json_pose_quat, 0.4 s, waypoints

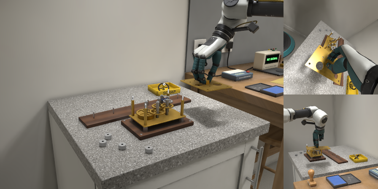R 398 -504 1005, 0 0 -100, 60 80 -1, 9, tips 16 37 123, 23 61 125, 6 61 124, -10 43 56, -22 42 50. Base. Camera 200 306 1227, 45 -83 -32, -88 -48 0
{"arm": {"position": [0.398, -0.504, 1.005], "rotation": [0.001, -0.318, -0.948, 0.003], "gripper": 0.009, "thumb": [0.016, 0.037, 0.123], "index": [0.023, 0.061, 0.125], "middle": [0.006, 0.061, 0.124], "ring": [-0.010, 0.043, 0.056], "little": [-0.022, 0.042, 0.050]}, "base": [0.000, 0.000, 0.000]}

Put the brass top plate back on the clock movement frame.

{"arm": {"position": [0.437, -0.454, 1.008], "rotation": [-0.007, -0.546, -0.838, 0.000], "gripper": 0.000, "thumb": [0.018, 0.057, 0.115], "index": [0.021, 0.051, 0.121], "middle": [0.005, 0.050, 0.119], "little": [-0.021, 0.041, 0.051]}}
